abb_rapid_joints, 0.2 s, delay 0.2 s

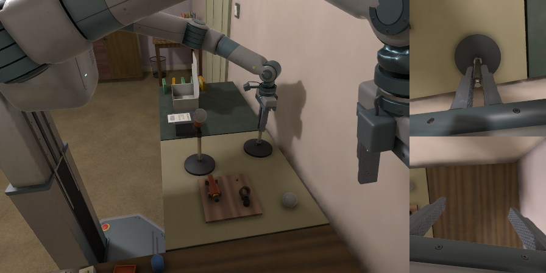R joints 110 -7 100 97 -92 -75 103, 601 -576 1231, 27 -10 -96, -24 -97 3, 128. L joints 74 13 -97 53 -96 72 -142, 743 114 899, 0 0 -100, 7 100 0, 15. Torso joints 871. Base. Camera 320 -722 1494, 16 80 -58, 98 -20 0
T_ROB_R: MoveAbsJ [109.6,-7.2,99.7,97.4,-92.4,-74.8,103.3], vmax, fine, tool0;
T_ROB_R: g_MoveTo 128.0;
T_ROB_L: MoveAbsJ [74.2,13.0,-97.0,52.9,-96.4,72.1,-142.4], vmax, fine, tool0;
T_ROB_L: g_MoveTo 15.4;
Set_torso [870.5];
Set_base [0.0,0.0,0.0];

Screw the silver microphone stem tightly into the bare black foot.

T_ROB_R: MoveAbsJ [109.6,-7.3,99.6,97.3,-92.4,-74.8,103.4], vmax, fine, tool0;
T_ROB_L: MoveAbsJ [74.0,12.8,-97.2,52.3,-96.3,71.9,-150.0], vmax, fine, tool0;
T_ROB_L: g_MoveTo 0.0;
